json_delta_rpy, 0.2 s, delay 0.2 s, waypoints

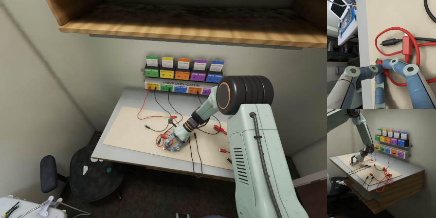R 374 245 842, -46 61 -64, 39 -52 -76, 5, tips 0 -4 142, 13 3 146, -13 2 146. Base. Head 8 50. Camera 46 221 1555, 64 9 -77, 14 -99 0

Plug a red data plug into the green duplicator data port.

{"arm": {"position": {"x": 0.0, "y": 0.0, "z": 4.0}, "rotation": {"roll": -0.5, "pitch": -0.2, "yaw": -0.1}, "grip": 0.00, "thumb": {"thumb_x": 0.0, "thumb_y": 1.9, "thumb_z": -0.8}, "index": {"index_x": -16.9, "index_y": -4.9, "index_z": -8.8}, "middle": {"middle_x": 16.9, "middle_y": -4.9, "middle_z": -8.8}}, "base": {"forward": -0.1, "left": -0.3, "turn_left": 0.0}}
